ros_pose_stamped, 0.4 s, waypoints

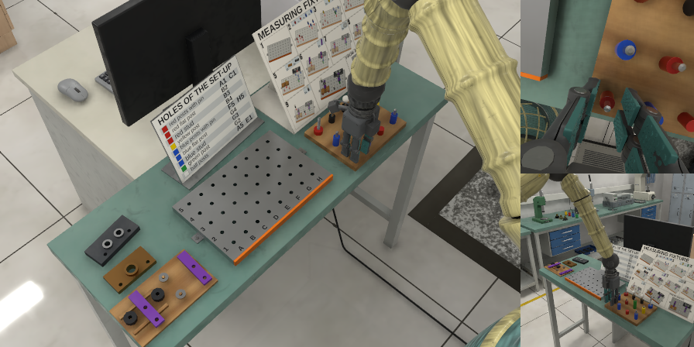R 608 -612 49, 0 0 -100, -17 -99 0, 30. Camera 223 309 1212, 37 -49 -79, -82 -57 -3
pose: {position: {x: 0.6075, y: -0.6116, z: 0.0487}, orientation: {x: 0.996, y: -0.085, z: 0.002, w: 0.002}}
gripper: {position: 0.0301}

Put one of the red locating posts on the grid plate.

pose: {position: {x: 0.6073, y: -0.6113, z: 0.0385}, orientation: {x: 0.996, y: -0.085, z: 0.003, w: 0.002}}
